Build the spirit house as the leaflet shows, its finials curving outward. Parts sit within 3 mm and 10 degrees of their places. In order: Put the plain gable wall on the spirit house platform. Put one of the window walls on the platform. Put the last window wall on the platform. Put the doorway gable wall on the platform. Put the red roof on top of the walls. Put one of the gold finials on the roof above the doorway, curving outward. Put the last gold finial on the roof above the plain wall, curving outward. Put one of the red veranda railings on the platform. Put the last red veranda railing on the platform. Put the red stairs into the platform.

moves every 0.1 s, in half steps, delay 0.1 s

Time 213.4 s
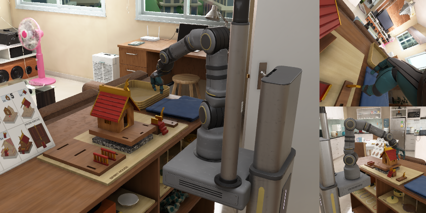C521 R503639655513598512440498580022t513515604i513564605m505536562e551564566

R522592542502448496500
R518586534502452496500
R513576525502458496500
R508550516502470499500
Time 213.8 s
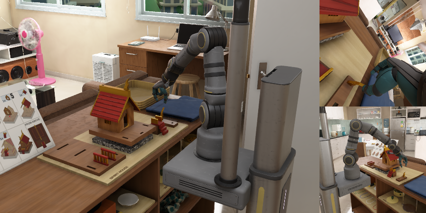C521 R506653661512598516421500561022t513515604i513564605m505536562e549565578

hold
hold
hold
hold
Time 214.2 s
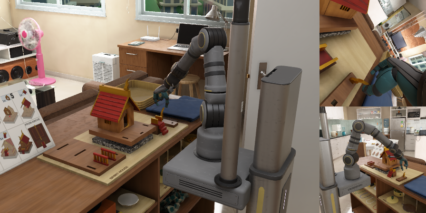C521 R507658663511598517415500553022t513515604i513564605m505536562e550567584

hold
R500516500t500503500i500497500
R500530500t500505500i500495500
R499548498500502500500
R499554498t500504500i500495500
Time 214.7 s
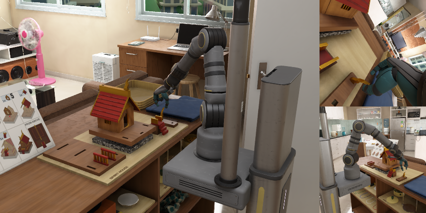C521 R507660663511598517415500553019t513517604i513561605m505536562e551567585

R500554497t500504500i500495500
R502548499i500495500
R500532500t500504500i500495500
Rt500504500i500495500
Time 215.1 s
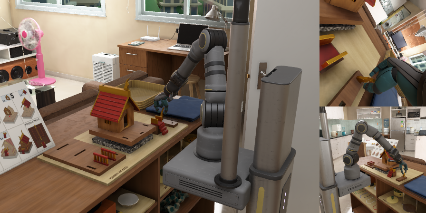C521 R507668662511598517416500554012t513522604i513556606m505536562e552570590

Rt500504500i500495500
Rt500504500i500494500
Rt499504500i500494500
Rt499504500i500494500
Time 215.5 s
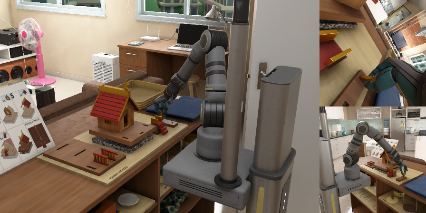C521 R507670662511598517416500554005t513526604i513550606m505536562e554571592

Rt500504500i501494499
Rt500501500i500497499
Rt501505499i501494498m500500499
Rt501509497i502491497m500500497
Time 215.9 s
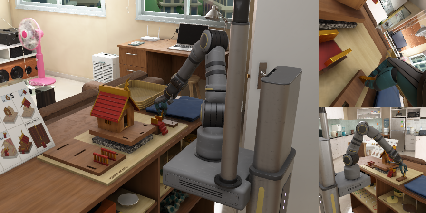C521 R507670662511598517416500554001t513528605i514546606m505536562e554571592

Rt501512496i502489496
Rm500500497
Rt501511496i502487495m500500497
hold
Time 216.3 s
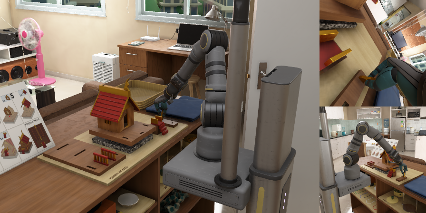C521 R507670662511598517416500554000t513530604i514545606m505537560e554571592

Rm500500497
hold
Rm500500498
hold
hold
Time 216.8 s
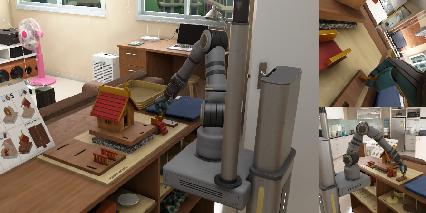C521 R507670662511598517416500554000t513530604i515545606m505537555e554571592

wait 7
R500470500
R499438498
R494396499502496499500
R486372496500490500500
R471366493499476498500
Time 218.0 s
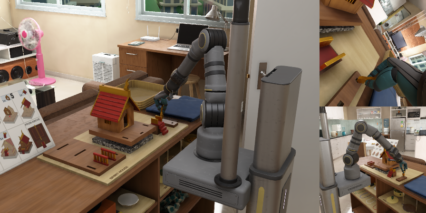C521 R507663662511598518416500554000t513530604i515545606m505537555e551568587

R456372490499464498500
R444384489500454497500
R439394488500448497500
R435398487500446497500
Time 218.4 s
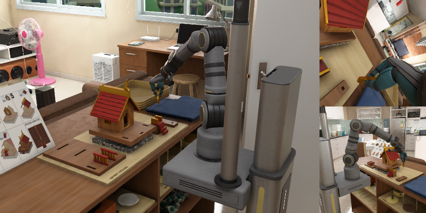C521 R501643661509598519408500540000t512530604i515545606m505537555e550566578

R435400487499444498500
R435400487500446500500
R435402487500446500500
R432408483500446500500
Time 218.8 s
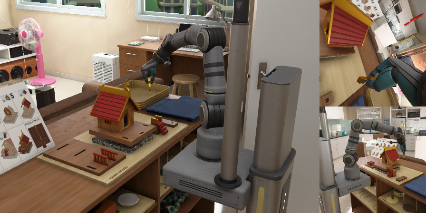C521 R491627659504598521401502512000t512530604i515545606m505537555e549566580

R430414478500446500500
R427424472500444500500
R427434464500446500500
R423446457500446500500
